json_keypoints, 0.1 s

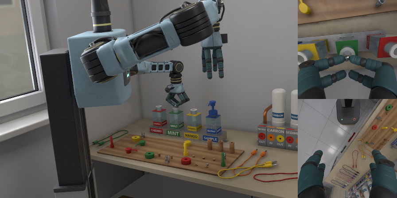R 411 -17 1257, 0 0 -100, 0 100 0, 112, tips 19 -66 131, 19 66 131, -19 66 131, -19 -66 131. L 315 676 951, 0 0 -100, -76 65 0, 7, tips 19 11 109, 19 -12 109, -19 -10 108, -19 10 108. Base. Camera 234 -1265 1482, -4 97 -24, 100 2 -8
{"right": {"points": [411.4, -17.0, 1376.6, 411.1, -83.1, 1256.7, 411.2, 48.6, 1256.5], "thumb": [18.6, -65.8, 131.2], "index": [18.6, 65.7, 131.2], "middle": [-18.6, 65.7, 131.2], "ring": [-18.6, -65.7, 131.2]}, "left": {"points": [315.1, 676.2, 1071.1, 304.6, 685.3, 951.1, 325.5, 667.5, 951.0], "thumb": [18.6, 11.2, 108.8], "index": [18.6, -12.5, 109.1], "middle": [-18.6, -9.6, 107.8], "ring": [-18.6, 10.1, 107.6]}, "base": [0.0, 0.0, 0.000]}

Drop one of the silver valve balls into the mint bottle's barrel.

{"right": {"points": [411.5, -16.9, 1376.6, 411.2, -83.1, 1256.7, 411.2, 48.6, 1256.4]}, "left": {"points": [314.5, 675.3, 1065.2, 305.1, 683.6, 945.2, 323.8, 667.7, 945.2], "thumb": [18.6, 10.2, 108.8], "index": [18.6, -11.5, 108.1], "middle": [-18.6, -9.5, 107.8], "ring": [-18.6, 9.8, 107.4]}}
